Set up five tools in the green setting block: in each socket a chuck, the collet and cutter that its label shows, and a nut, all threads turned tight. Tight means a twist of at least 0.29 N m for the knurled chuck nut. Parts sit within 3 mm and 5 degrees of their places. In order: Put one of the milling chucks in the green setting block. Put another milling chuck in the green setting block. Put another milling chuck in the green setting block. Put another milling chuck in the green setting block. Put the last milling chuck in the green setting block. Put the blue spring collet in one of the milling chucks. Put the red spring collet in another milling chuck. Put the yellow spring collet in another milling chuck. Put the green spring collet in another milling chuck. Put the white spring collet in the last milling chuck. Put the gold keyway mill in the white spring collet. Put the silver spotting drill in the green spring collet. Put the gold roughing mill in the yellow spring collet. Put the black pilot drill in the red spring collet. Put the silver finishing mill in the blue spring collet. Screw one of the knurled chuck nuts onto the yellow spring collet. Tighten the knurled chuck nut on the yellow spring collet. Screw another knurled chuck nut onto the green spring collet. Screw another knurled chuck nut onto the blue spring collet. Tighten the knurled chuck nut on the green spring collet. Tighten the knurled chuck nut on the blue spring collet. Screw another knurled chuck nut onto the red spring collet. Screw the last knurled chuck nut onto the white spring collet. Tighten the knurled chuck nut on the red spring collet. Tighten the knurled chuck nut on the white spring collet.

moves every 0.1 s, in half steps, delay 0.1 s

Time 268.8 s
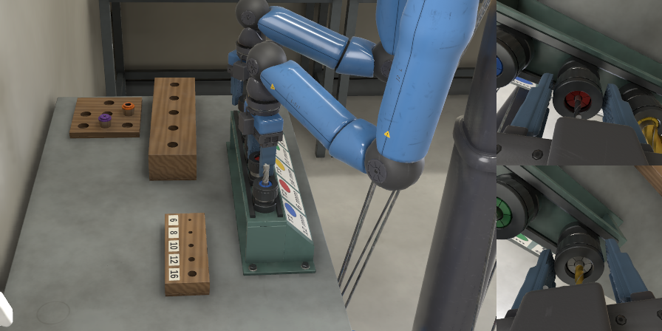C533 R507698621500600500414500550056e583656600 L514698557500600500456500590056e566656500

R500498500500394500500 L500500498502392500500
R500498500500392500500 L500500500500390500500
R500500500500392500500 L500498502500392500500
R500500500500394500500 L500498500500392500500
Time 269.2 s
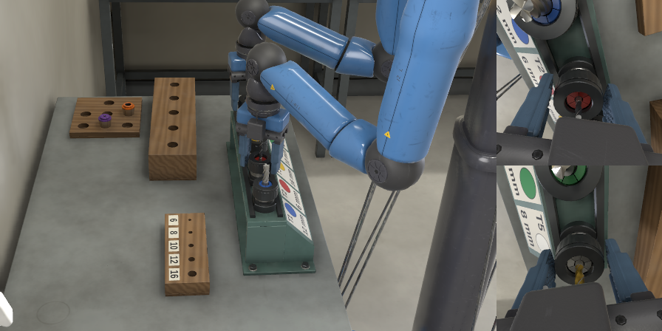C533 R507698621500600500404500471056e583656600 L513698557500600500404500528056e566656500

R500500500500394500500 L500500500500392500500
R500500500500400500483 L500500500502400500483
R500500500500438500500 L500500500502436500500
R500498500500478500500 L502500500500476500500
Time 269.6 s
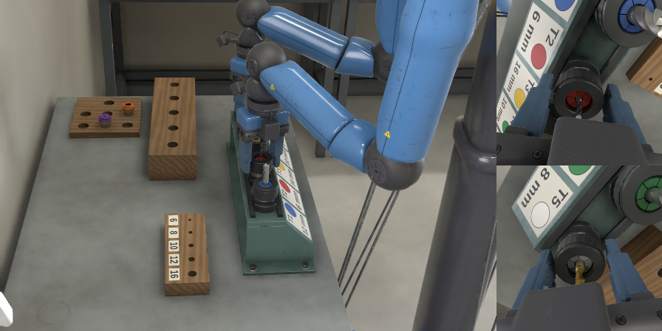C533 R507698621500600500450500413056e583656600 L513698557500600500411500454056e566656500

hold
L500500500
R502500500500500500500
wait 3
R502500500500546500500 L500500500500546500500
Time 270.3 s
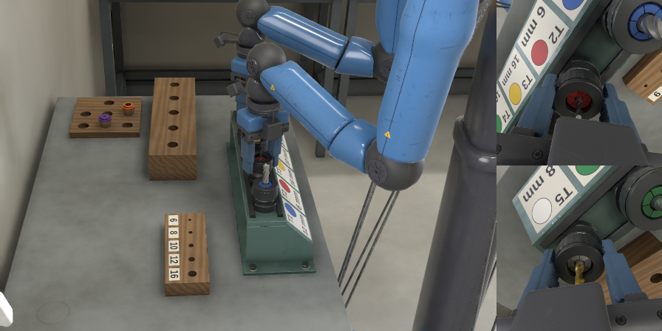C533 R507698621500600500454500411049e583656600 L513698557500600500414500450050e567656500

R502500500500592500500 L500500500500592500500
R500500500500606500500 L500500500500606500500
R500500498500608500500 L500500500500608500500
R500500498500608500500 L500500500500610500500
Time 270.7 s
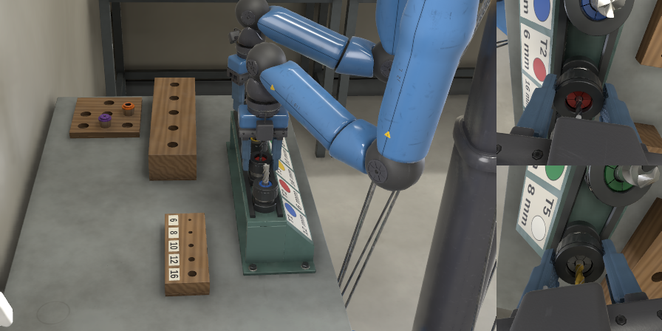C533 R507698621500600500414500448049e583656600 L514699557500600500400500502050e567656500

R500500500500608500500 L500500500500610500500
R500500500500608500500 L500500500500608500500
R498500500500610500500 L500500500500608502500
R498500500500610500500 L500500500500608502500
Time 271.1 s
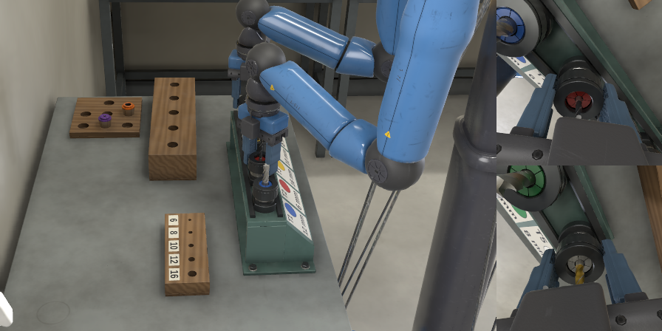C533 R508698621500600500404500528049e583656600 L514699557500600500435500576050e566656500

R498500500500608500500 L498500500500608500500
R498500500500608500500 L498500500500608500500
R498500500500608500500 L500500500500610502500
R498500500500608500500 L500500500500610502500
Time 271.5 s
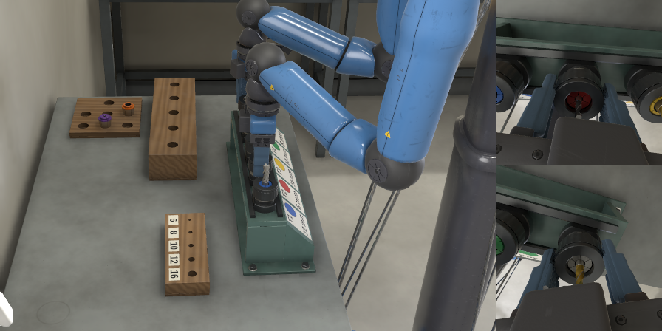C533 R508698621500600500457500590049e583656600 L514699557500600500512500599050e566656500

R498500500500608500500 L498500500500608500500
R498500502500610500500 L500500500500608500500
R498500502500608500500 L500500500500608502500
R498500502500608500500 L498500500500608500500
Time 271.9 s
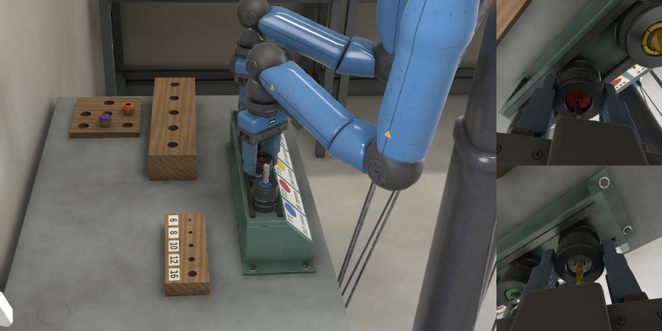C533 R508698620500600500538500593049e583656600 L514699557500600500581500558050e566656500

R498500502500608500500 L498500500500608500500
R498500502500610500500 L500500500500608502500
R498500502500610500500 L500500500500608500500
R498500502500608500500 L500500500500608500500
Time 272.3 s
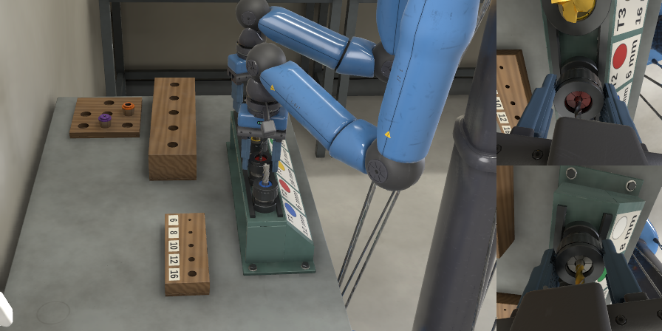C533 R508698620500600500594500535049e583656600 L514699557500600500598500479050e566656500

R500500502500608500500 L500500500500608502500
R500500502500608500500 L500500500500610500500
R500500502500608500500 L500500500500610500500
R500500502500610500500 L500500500500608500500
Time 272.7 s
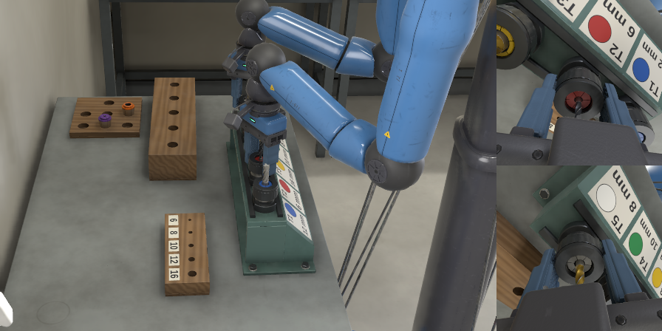C533 R507698620500600500589500454049e583656600 L513699557500600500550500414050e566656500

R500500502500610500500 L500500500500608500500
R500500502500608500500 L500500500500608500500
R502500502500600500510 L500500500500602500510
R502500502500564500507 L500500500500564500507
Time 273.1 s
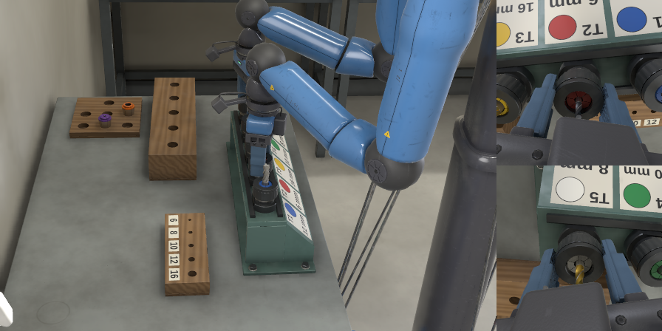C533 R507698621500600500526500403049e583656600 L513699557500600500470500405050e566656500

R502500500500518500500 L500500500500516500500
R500500500500460500500 L500500500500458500500
R500500500500412500500 L500500500500412500500
R500500500500394500500 L500498500500394500500
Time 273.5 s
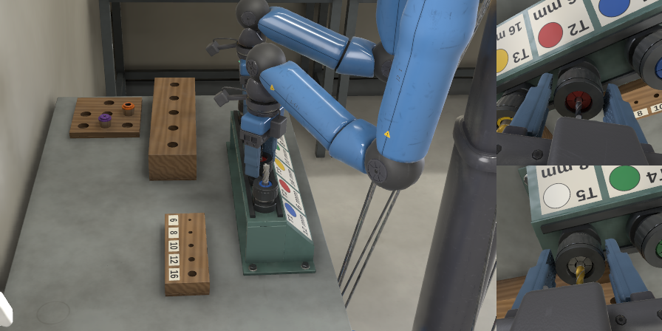C533 R507699621500600500512500401056e583656600 L514699557500600500457500410060e566656500

R500500500500392500500 L500498500500392500500
R500500500500392500500 L500500500500392500500
R500498500500392500500 L500500500500392500500
R500498500500394500500 L500500500500392500500
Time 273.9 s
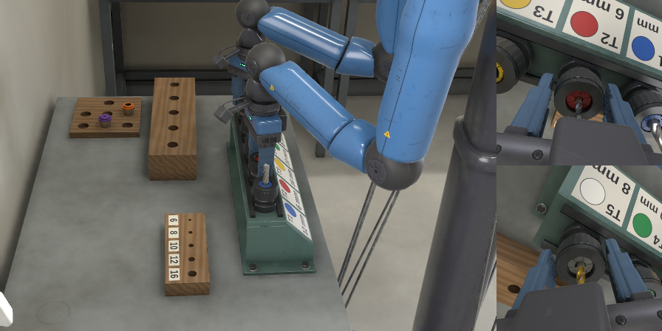C533 R507699621500600500581500441056e583656600 L513699557500600500537500407057e566656500

R500500500500394500500 L500500500500392500500
R500500500500392500500 L500500500500390500500
R500500500500392500500 L500500500500392500500
R500500500500392500500 L502498500500392500500
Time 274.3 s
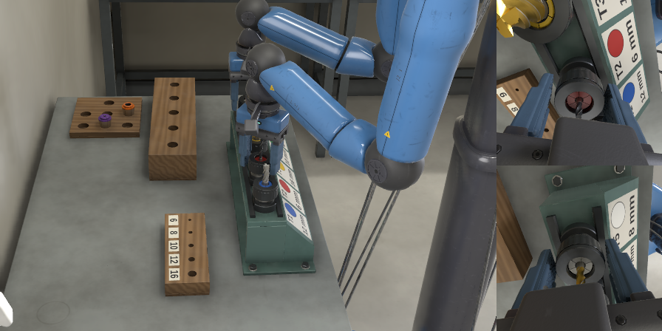C533 R507699621500600500598500519056e583656600 L513699557500600500594500465057e566656500

R500500500500392500500 L502498500500392500500
R500500500500392500500 L500500500500390500500
R500498500500392500500 L500500500500390500500
R500498500500392500500 L500500500500392500500
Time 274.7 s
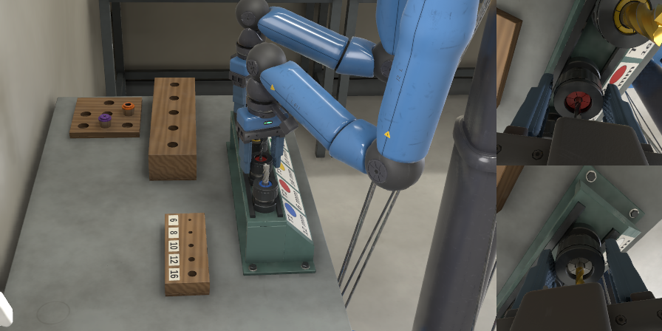C533 R507699621500600500552500585056e583656600 L514699557500600500589500546057e566656500

R500500500500400500483 L500500500500400500483
R500500500500436500500 L500500500500436500500
R500500500502476500500 L500498500500476500500
hold
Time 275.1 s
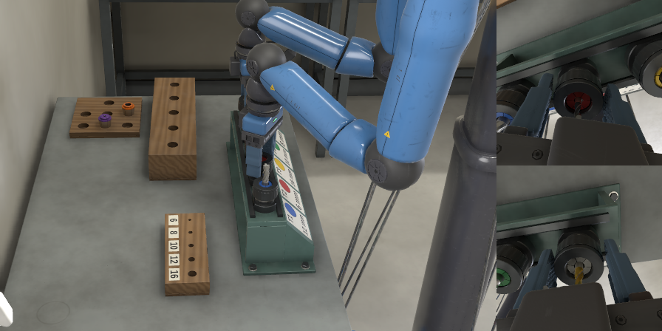C533 R507699621500600499486500599050e583656600 L513699557500600500539500592057e566656500

L500500500
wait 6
L498500500
hold
hold
R500500500500546500500 L498500500500546500500
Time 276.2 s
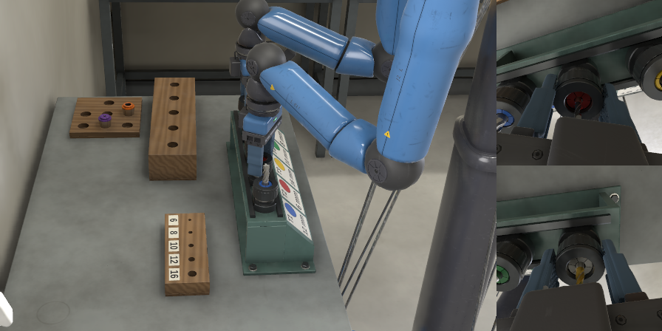C533 R507699621500600500484500599049e583656600 L514699557500600500537500593049e566656500

R502500500500592500500 L498500500500592500500
R500500500500606500500 L498500500500608500500
R500500500500608500500 L498500500500610500500
R500500498500608500500 L498500500500610500500
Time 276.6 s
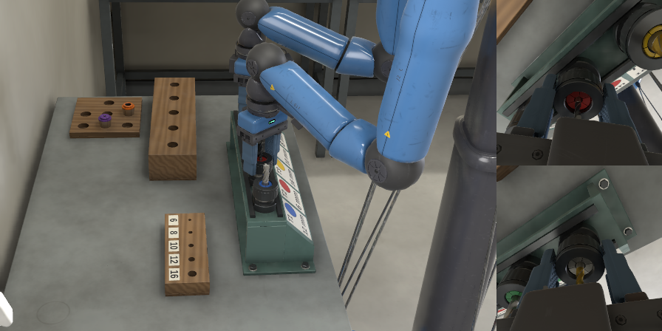C533 R507699621500600500538500592049e583656600 L514699557500600500580500559049e566656500

R500500498500608500500 L498500500500610500500
R500500498500608500500 L498500500500610500500
R500500498500608500500 L498500500500610500500
R500500498500608500500 L498500500500610500500
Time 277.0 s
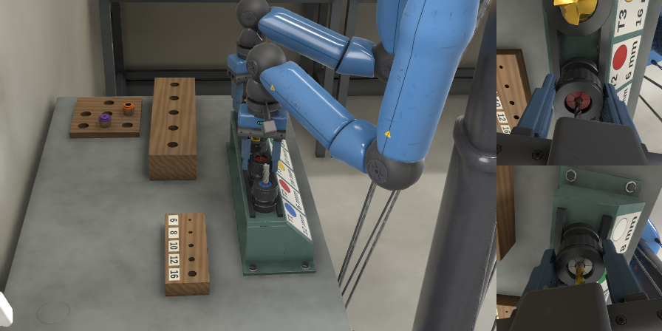C533 R507699621500600500594500534049e583656600 L514699557500600500598500480049e566656500

R500500498500608500500 L498500500500610500500
R498500498500608500500 L498500500500610500500
R498500498500608500500 L498500500500610500500
R498500498500608500500 L498500500500610500500
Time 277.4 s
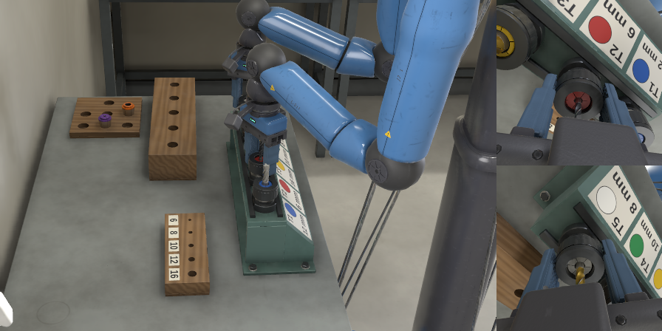C533 R508699621500600500588500453049e583656600 L514699557500600500551500414049e566656500

R498500498500608500500 L498500500500610500500
R498500500500608500500 L498500500500608500500
R498500500500600500510 L498500500500600500510
R498500500500564500507 L498500500500564502507
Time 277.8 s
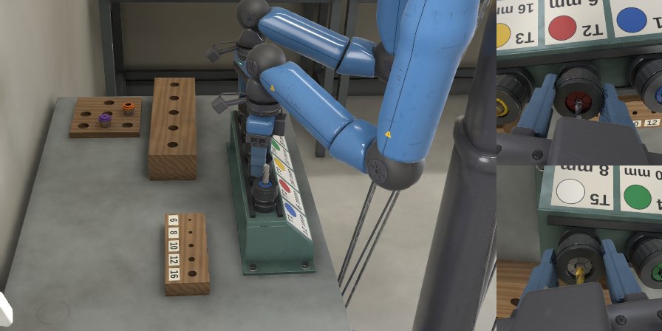C533 R508699621500600500525500403049e583656600 L514699557500600500470500405049e566656500

R498500500500516500500 L498500500500518500500
R498500500500458500500 L498500500500460500500
R498500500500414500500 L498500500500412500500
R500498500500396500500 L500500500500394500500
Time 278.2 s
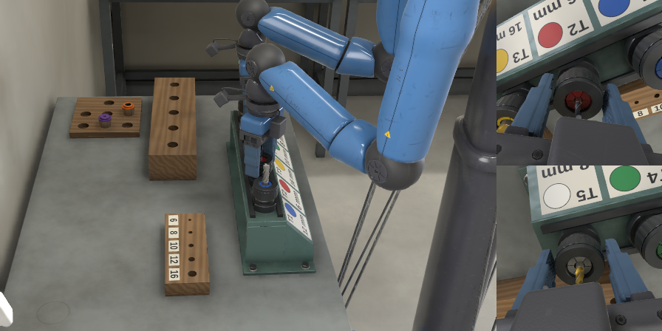C533 R507699621500600500512500401056e583656600 L513699557500600500457500410056e566656500

R502498500500392500500 L500500500500392500500
R502500500500392500500 L502500500500392500500
R500500500500392500500 L502500500500392500500
R500500500500392500500 L500500500500392500500
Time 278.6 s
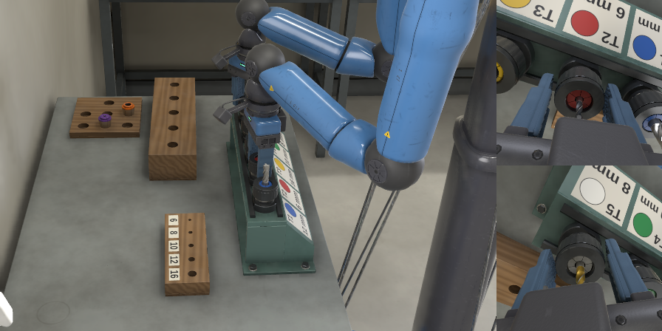C533 R507699621500600500580500440056e583656600 L513699557500600500537500407056e566656500

R500500500500392500500 L500500500500392500500
R500500500500392498500 L500500500500392500500
R500500500500392498500 L500498500500392500500
R500498500500394500500 L500498500500392498500
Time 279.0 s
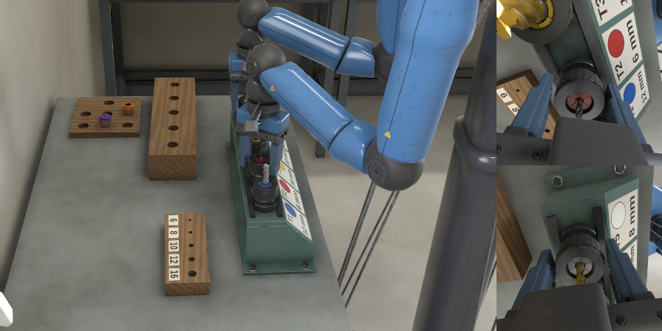C533 R507699621500600500598500519056e583656600 L513699557500600500593500464056e567656499

R500498500500394500500 L500500500500392498500
R500500500500392500500 L500500500500392500500
R500500500500392500500 L500500500500392500500
R500500500500392500500 L500500500500392500500
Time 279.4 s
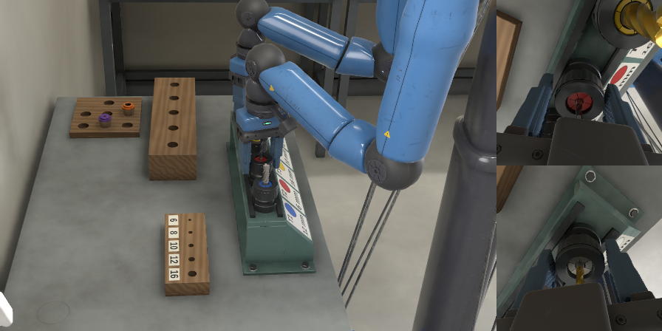C533 R507699621500600500553500585056e583656600 L513699557500600500589500545056e566656500

R500500498500392500500 L500500500500392500500
R500500500500392500500 L500498500500392500500
R502500500500392500500 L500498500500392500500
R500498500500392500500 L500500500500392500500
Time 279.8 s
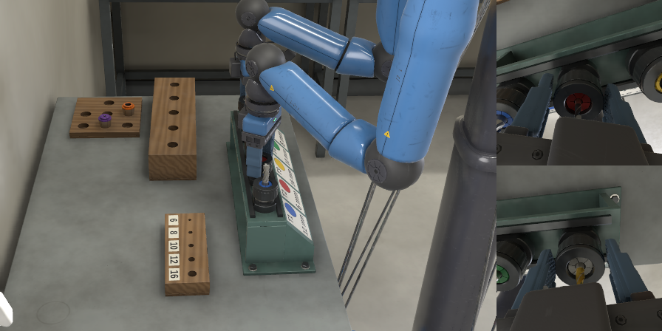C533 R507699621500600500473500596056e583656600 L513699557500600500527500596056e566656500

R500498500500392500500 L500500500500392500500
R500500500502392500500 L500500500502392500500
R500500500502394500500 L500500500502392500500
R500500500500394500500 L502500498500392500500
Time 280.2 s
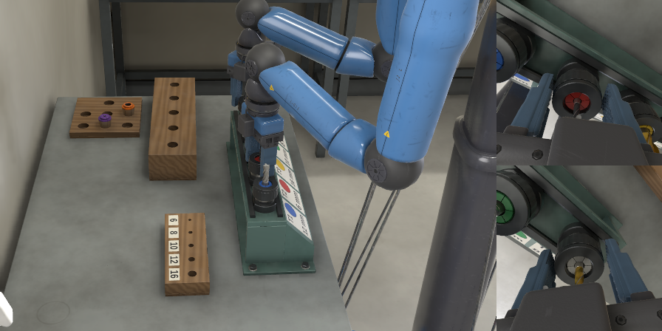C533 R507699621500600500411500545056e583656600 L513699557500600500447500585056e566656500

R500500500500392500500 L502500500500392500500
R500500500500392500500 L500500500500392500500
R500498500500392500500 L500498500500392500500
R500498500500392500500 L500498500500390500500
